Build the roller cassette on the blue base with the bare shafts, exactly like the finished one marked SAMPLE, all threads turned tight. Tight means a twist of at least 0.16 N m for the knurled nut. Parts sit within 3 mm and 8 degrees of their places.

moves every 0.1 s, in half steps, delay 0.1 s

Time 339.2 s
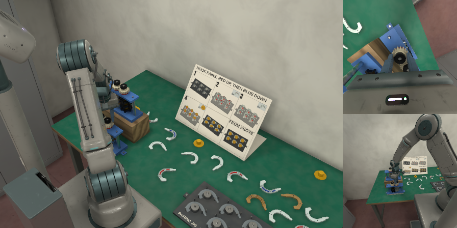C541 R426750526501600500417500444035e431629464

R502500499498372501500e535498506
R500498500500372500500
R500498500501372502500
R500500500501374502500
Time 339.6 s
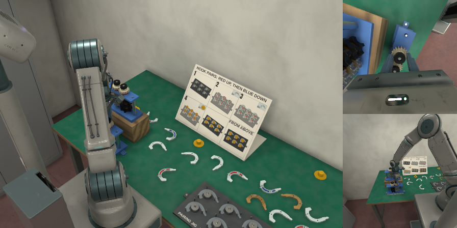C541 R426750526501600499480499402035e436629465

R502502499500384500500
R500500500500400500500
R500498500500430500500
R502500499500458500489e505500502
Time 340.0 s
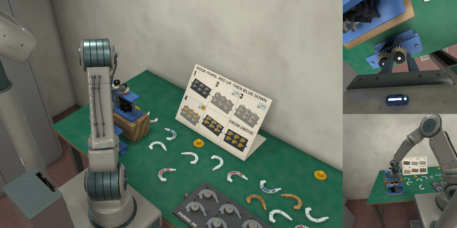C541 R426751526500600500556499417035e444630466

R499500498500482500500
R501500497
hold
R501500497500500500495
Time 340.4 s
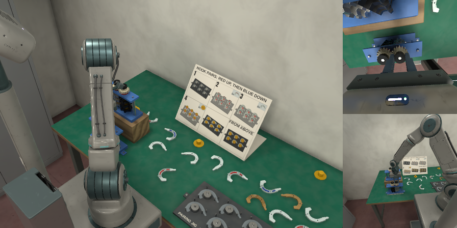C541 R426750526500600500571500430027e445630466

hold
hold
R501502497500528500500
R501502497500558500500
R501502497500592500500
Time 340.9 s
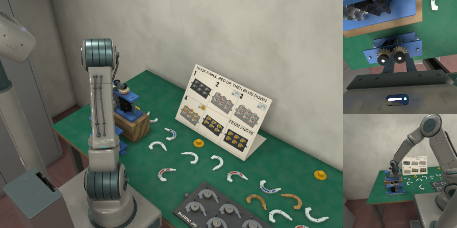C541 R426750526500600500558500419027e443629466

R501502497500614500500
R501502497500626500500
R501502497500628500500
R501502497500628500500e458502494
